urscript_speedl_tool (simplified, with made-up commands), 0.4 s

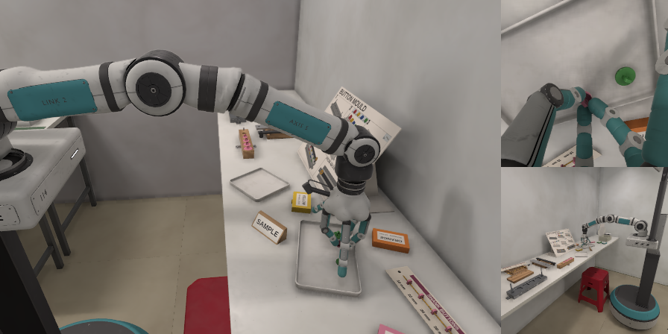R 221 525 593, 0 100 0, 100 0 8, 8, tips 0 -12 147, 110 -36 132, 7 10 146, -7 9 147, -111 -36 131. Base. Camera 1366, 0 48 88, 100 0 0

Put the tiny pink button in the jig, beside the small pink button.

speedl(in_tool([-0.018, -0.095, -0.092, 0.00, 0.00, 0.00]), a=5)
rq_move(246)
set_thumb([0.000, 0.000, 0.000])
set_index([-0.003, 0.000, 0.003])
set_middle([0.000, 0.000, 0.000])
set_ring([0.000, 0.000, 0.000])
set_little([0.003, 0.001, 0.003])
set_base([0.000, 0.000, 0.000])
